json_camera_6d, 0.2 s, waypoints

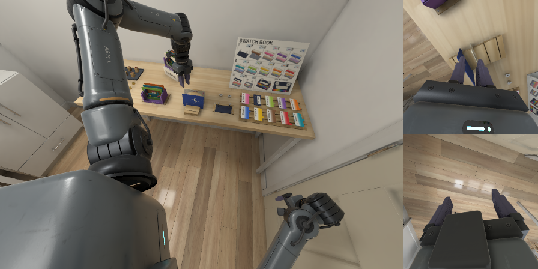R 360 330 575, 0 54 84, 25 81 -52, 94. L -97 -295 772, 0 54 84, 73 -57 37, 28. Base. Head 75 57. Camera 1462, 0 -54 -84
{"right": {"position": [0.360, 0.330, 0.575], "rotation": [0.967, -0.215, 0.137, 0.254, 0.814, -0.522], "gripper": 0.094}, "left": {"position": [-0.097, -0.295, 0.772], "rotation": [-0.681, -0.618, 0.394, 0.733, -0.574, 0.367], "gripper": 0.028}, "base": [0.000, 0.000, 0.000], "head": [1.314, 1.001]}

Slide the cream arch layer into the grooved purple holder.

{"right": {"position": [0.360, 0.331, 0.575], "rotation": [0.967, -0.214, 0.137, 0.254, 0.814, -0.522], "gripper": 0.094}, "left": {"position": [-0.065, -0.292, 0.770], "rotation": [-0.902, -0.365, 0.232, 0.432, -0.760, 0.486], "gripper": 0.028}, "base": [0.000, 0.000, 0.000], "head": [1.313, 1.001]}
